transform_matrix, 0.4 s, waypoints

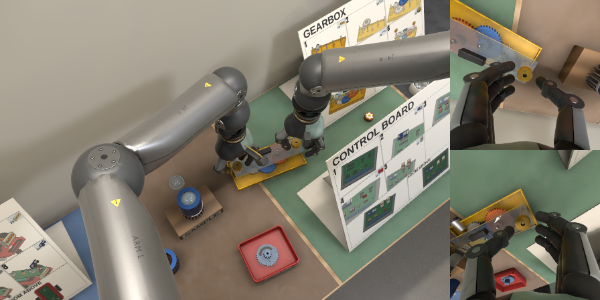R 574 -88 71, 0 1 -100, -25 -97 -1, 34, tips 0 -27 145, 23 25 147, 0 25 146, -23 24 146. L 571 83 72, -1 0 -100, -51 86 0, 33, tips 0 27 145, 23 -24 147, 0 -24 146, -23 -24 146. Base. Camera 157 172 961, 45 -7 -89, -25 -97 -5
right matrix: 0.969 -0.249 -0.005 0.574 -0.249 -0.969 0.009 -0.088 -0.007 -0.007 -1.000 0.071; gripper: 0.034; thumb: 0.000 -0.027 0.145; index: 0.023 0.025 0.147; middle: 0.000 0.025 0.146; ring: -0.023 0.024 0.146
left matrix: -0.862 -0.507 -0.005 0.571 -0.507 0.862 -0.004 0.083 0.006 0.000 -1.000 0.072; gripper: 0.033; thumb: 0.000 0.027 0.145; index: 0.023 -0.024 0.147; middle: 0.000 -0.024 0.146; ring: -0.023 -0.024 0.146
base: 0.000 0.000 0.000

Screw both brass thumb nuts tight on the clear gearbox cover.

right matrix: 0.945 0.326 -0.005 0.575 0.326 -0.945 0.006 -0.091 -0.002 -0.007 -1.000 0.071; gripper: 0.027; thumb: 0.000 -0.024 0.145; index: 0.023 0.022 0.147; middle: 0.000 0.023 0.146; ring: -0.023 0.022 0.146
left matrix: -0.446 -0.895 -0.004 0.566 -0.895 0.446 -0.005 0.088 0.006 0.001 -1.000 0.072; gripper: 0.028; thumb: 0.000 0.025 0.145; index: 0.023 -0.022 0.147; middle: 0.000 -0.023 0.147; ring: -0.023 -0.022 0.146
